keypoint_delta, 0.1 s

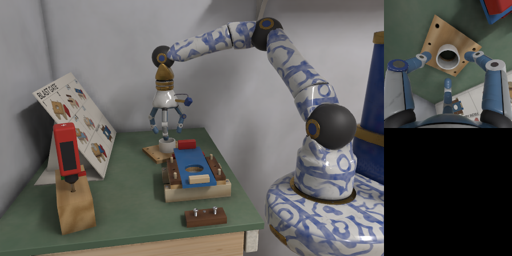R -91 327 959, 1 100 -1, -87 0 -50, 74, tips 0 -45 146, 39 22 147, -39 22 146. Base. Camera 1248, 0 31 95, 100 1 0

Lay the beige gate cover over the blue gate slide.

R501504499502501504495501499t500500500i500500500m500500500
